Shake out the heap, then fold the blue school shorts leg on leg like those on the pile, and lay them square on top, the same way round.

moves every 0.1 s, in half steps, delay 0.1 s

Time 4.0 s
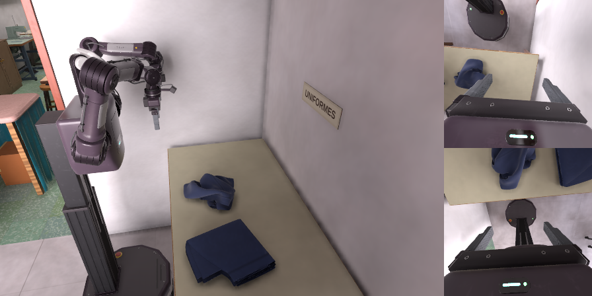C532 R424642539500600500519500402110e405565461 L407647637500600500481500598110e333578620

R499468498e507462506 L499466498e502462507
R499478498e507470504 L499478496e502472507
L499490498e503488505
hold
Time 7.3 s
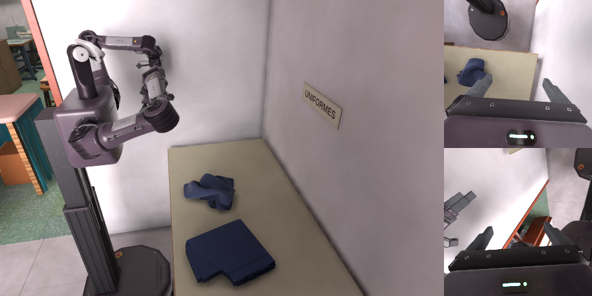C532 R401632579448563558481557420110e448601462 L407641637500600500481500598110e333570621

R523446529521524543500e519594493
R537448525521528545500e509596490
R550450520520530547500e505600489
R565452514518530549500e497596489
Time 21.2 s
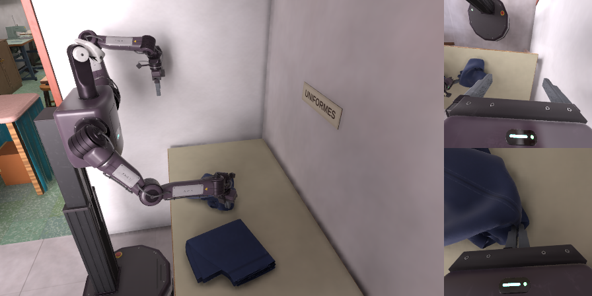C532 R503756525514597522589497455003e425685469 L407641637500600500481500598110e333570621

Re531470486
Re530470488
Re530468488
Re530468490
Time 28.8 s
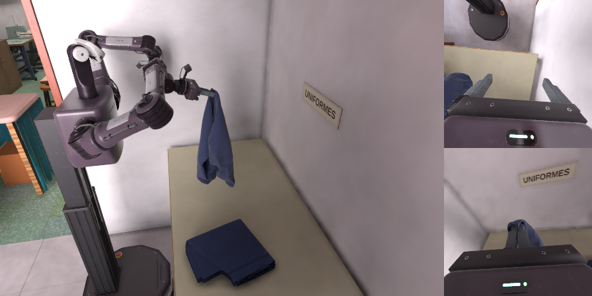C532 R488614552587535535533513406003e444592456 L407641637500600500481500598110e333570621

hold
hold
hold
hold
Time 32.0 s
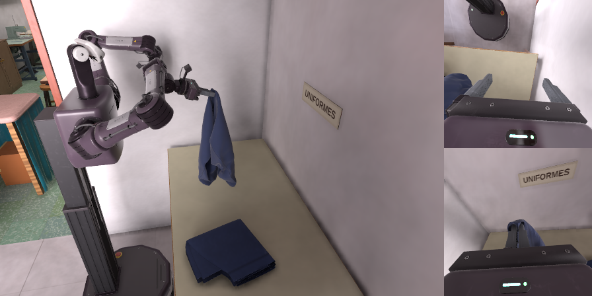C532 R489614552587535535533513406003e444592456 L407641637500600500481500598110e333570621

hold
hold
hold
hold
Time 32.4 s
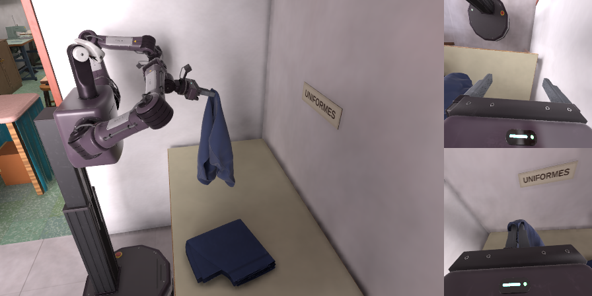C532 R488614552587535535533513406003e444592456 L407641637500600500481500598110e333570621

hold
hold
hold
hold
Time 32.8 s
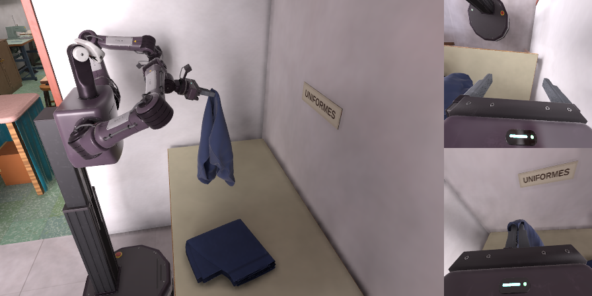C532 R488614552587535535533513406003e444592456 L407641637500600500481500598110e333570621

hold
hold
hold
hold
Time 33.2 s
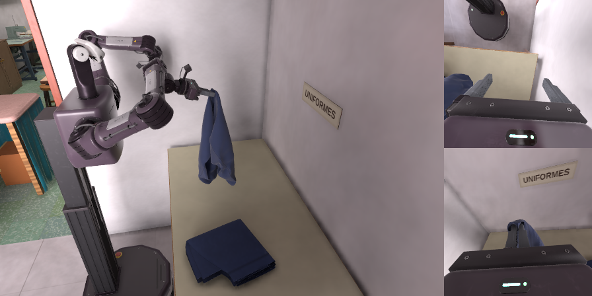C532 R488614552587535535533513406003e444592456 L407641637500600500481500598110e333570621

hold
hold
hold
hold
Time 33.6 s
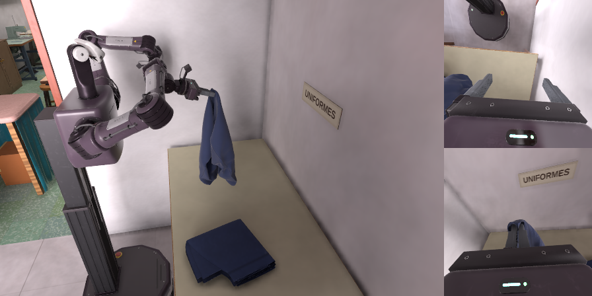C532 R489614552587535535533513406003e444592456 L407641637500600500481500598110e333570621

hold
hold
hold
hold
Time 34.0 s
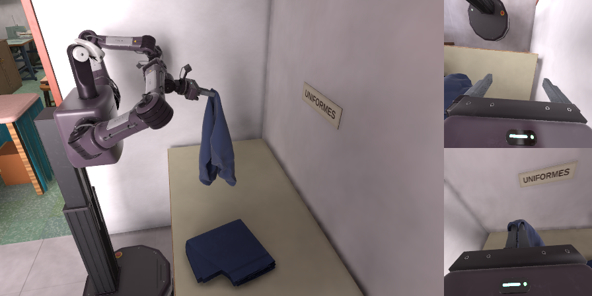C532 R489614552587535535533513406003e444592456 L407641637500600500481500598110e333570621

hold
hold
hold
hold
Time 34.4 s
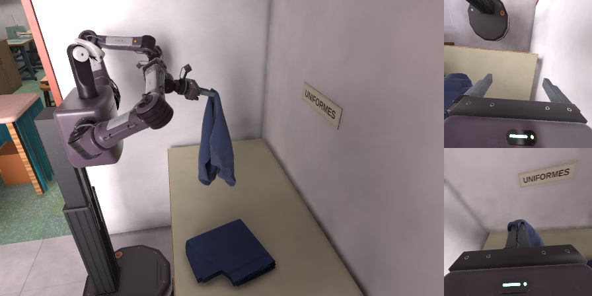C532 R488614552587535535533513406003e444592456 L407641637500600500481500598110e333570621

hold
hold
hold
hold
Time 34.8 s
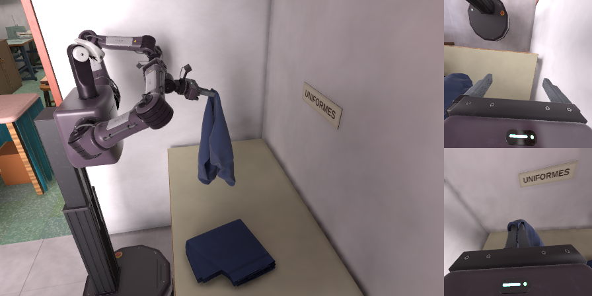C532 R488614552587535535533513406003e444592456 L407641637500600500481500598110e333570621

hold
hold
hold
hold
R497498495497496495500 L502500494499502498500
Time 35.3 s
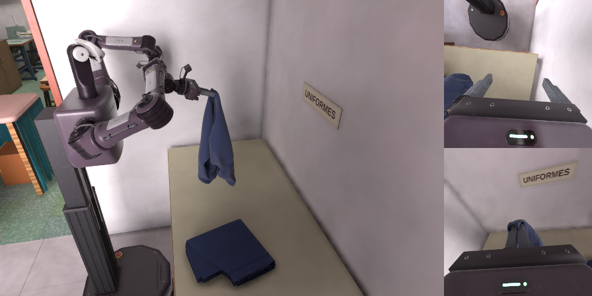C532 R488614552587535535533513406003e444592456 L407641637500600500481500598110e333570621

R497496495492492492500e496496486 L508500492498504493500
R498494493487490488500 L514502487496506491500
R498492491483486485500 L516504486497506489500
R496494491480484482500 L519506485496508486500
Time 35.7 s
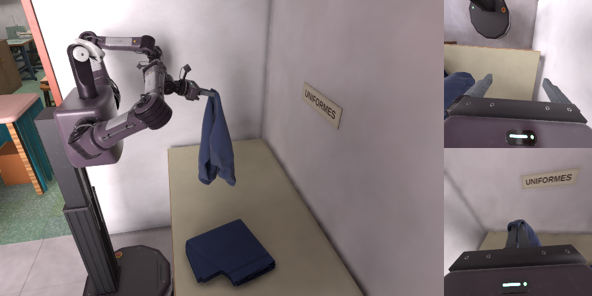C532 R489613551587533537538505408003e443591453 L410642635504600498484503599110e331572623

R498494491479482479500 L521504483494508486500
R498494493479482479500 L522504481494508486500
R498494491478482481500 L524504482496508486500
R496496491476482481500e490508462 L521504483496508486500
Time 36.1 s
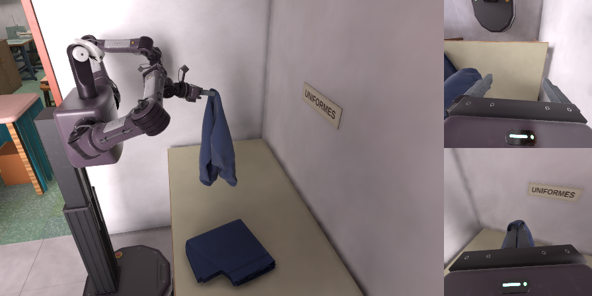C532 R489613550585527544550481416003e442594444 L415644632515599492492509599110e328578629

R496496493477482479500e489508464 L522504481494510484500
R496494493479480479500 L520504481494510484500
R496494493478482481500 L520504481496508486500
R496494491478482481500 L520504481496508486500
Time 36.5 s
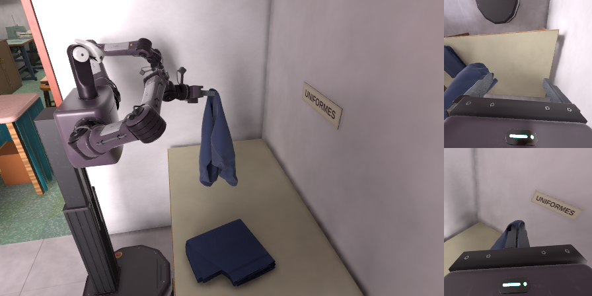C532 R489612549583524551556461427003e440596438 L420645629524596487499513599110e327584632

R496494493479482479500 L522504481494508486500
R496496493479480479500 L520504481494508486500
R498496493476480481500 L520504481496510486500
R496496493476482481500e487504473 L521504479496510486500
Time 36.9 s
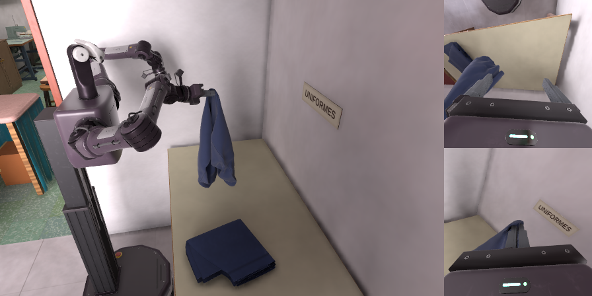C532 R489612548578522559558439446003e437599429 L426646625534592481508518598110e325591636

R496496493479482479500 L519502478494508486500
R496496493479482479500 L518502480494508484500
R494496490478482481500 L518504480494508484500
R496496491478482481500 L519504478496508486500
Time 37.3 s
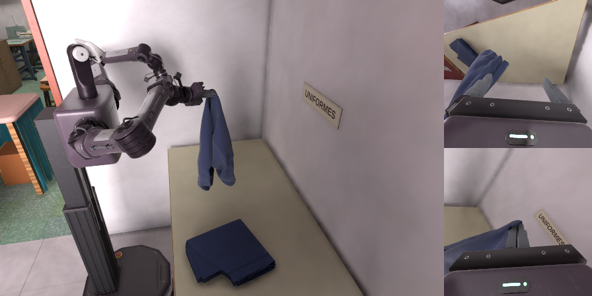C532 R488612547572522566554423466003e434600424 L431647621542587474517521596110e324597639

R496498491479482479500 L517502478496508486500
R496498491479482479500 L517502478494508486500
R496498493478480481500 L517502478494510486500
R496496493476482481500 L517502478496510486500
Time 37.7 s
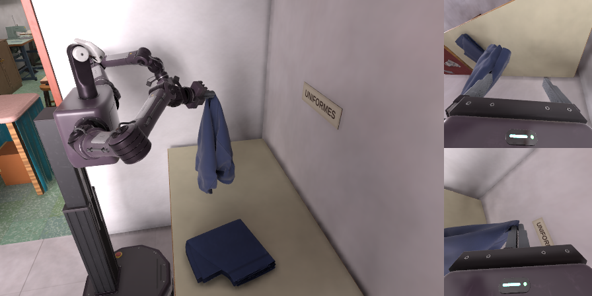C532 R488612546567523571546413485003e432602421 L435648617549581468524523594110e324601640

R496498493476482481500e490494491 L516502480496508486500
R496500491478482481500 L514502479494508484500
R496498491479482479500 L515502477494508484500
R496498491481482478500 L515502475494508486500
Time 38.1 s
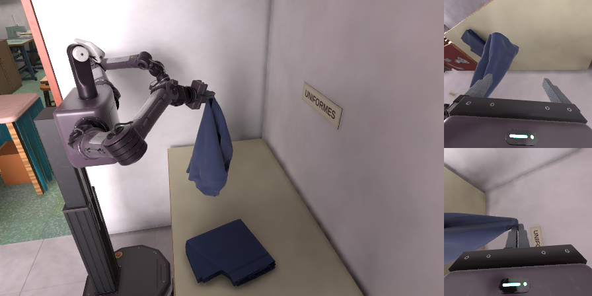C532 R488612545560527575534406507003e430601419 L439649613555574461533523591110e323604641

R498498491484482475500 L515502477496508486496
R498498491487484473500 L515502477496508486500
R498496493489484472500 L515502477494508486494
R496496493489484472500 L513502477494508486500
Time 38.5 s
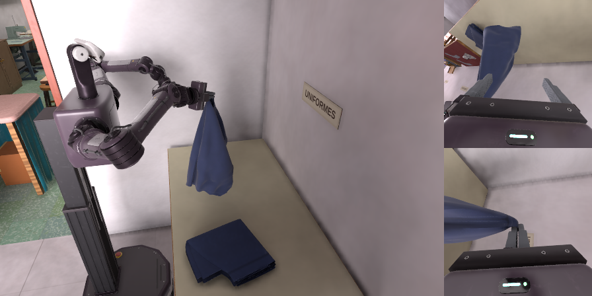C532 R488612543555527579514404523003e428603416 L443650608559566455541523588109e323607642

R496496493489482472500 L513502477496508486500
R496496493489482472500 L513502477496508486500
R496496491489484472500 L513502475494510486496
R496496491489484472500e491500493 L513502475494508486500
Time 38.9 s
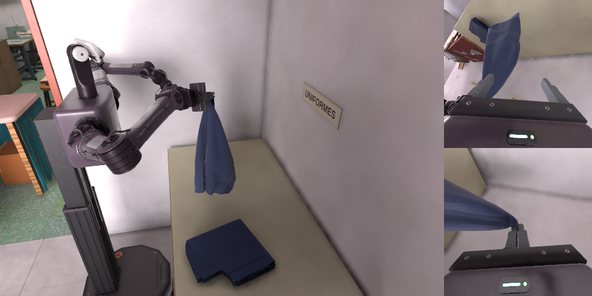C532 R487611542549524584490406533003e426605414 L446651603563558448549522584104e324609643

R496496493489482472500 L513502477496508486500
R496496493489482472500 L511502476496508486500
R496498493489484472500 L511502476494508486496
R496498493489484472500 L511500474494508486500
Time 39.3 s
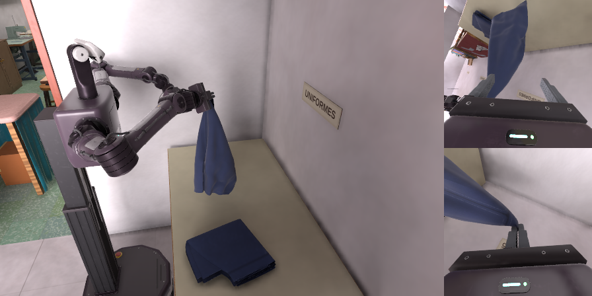C532 R487611541543522588465414538003e425606412 L450652598565549441557520580100e327611645

R496496493489482472500 L511500474496508486500
R496498493489482472500 L511502474496508486500
R496498493489484472500 L511502474494508486495
R496498491489484472500 L511502476494508486500
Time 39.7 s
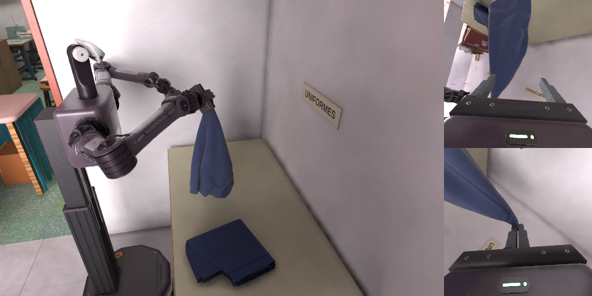C532 R487611540535521591441430539003e424607411 L453652592565538434565517574091e331614647

R496496491487482471500 L511502476496508486500
R496498493487482471500 L511502474496508486500
R496498493489484472500 L510502474494508486496
R496500493489484472500 L510502474494508486500
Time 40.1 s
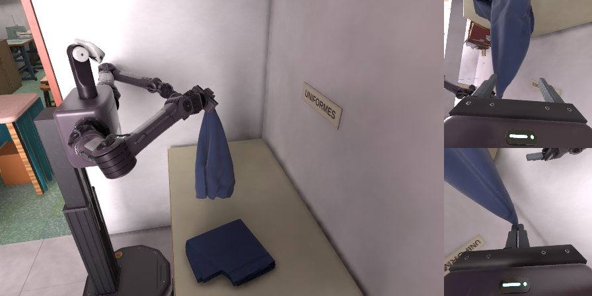C532 R487611539528523593424446537003e424606411 L456653587565529430570513570091e335617649

R496498493489482472500 L510502474496508486500
R496498493489482472500 L510502474496508486500
R494498492487484471500e500484506 L508500473494508486496
R496500493487484471500e502482509 L508500473494508486500
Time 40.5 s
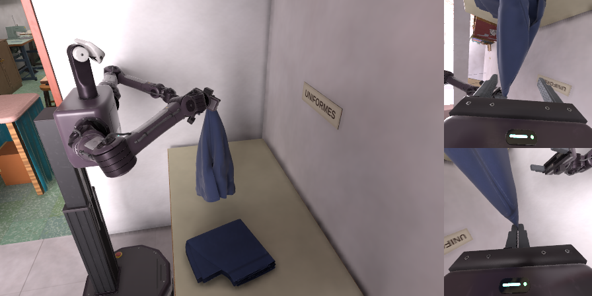C532 R487612537521526594410467529003e424605411 L459654582563519424576508565087e341621651

R496500493489482474500 L508502473495508488500
R496500491488484476500 L507502475495508488500
R498498491490486476500 L506500477495508488497
R495498495493488479500 L503500480496506491500
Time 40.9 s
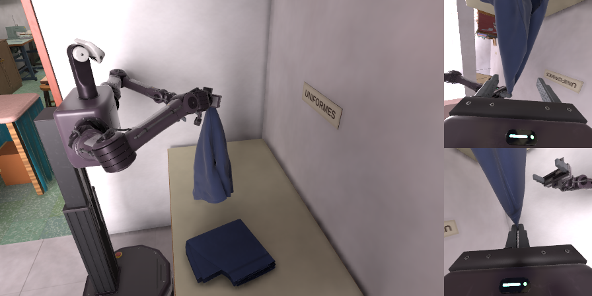C532 R486612536515532594403488520003e424602412 L461654576559510420580503559083e347627652

R495498495496492486500 L500500484498504493500
R497498497498496493500
hold
hold
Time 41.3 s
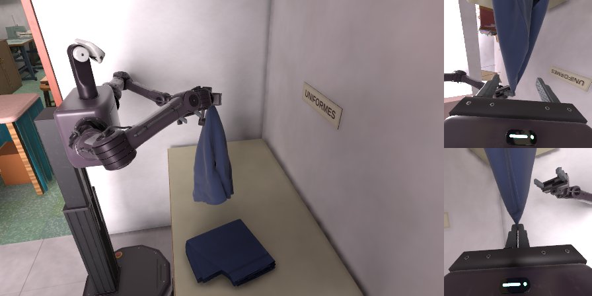C532 R486612535513534593401500514002e424601413 L462655573557505418582500557080e350629652

R497496497
hold
hold
L497498497
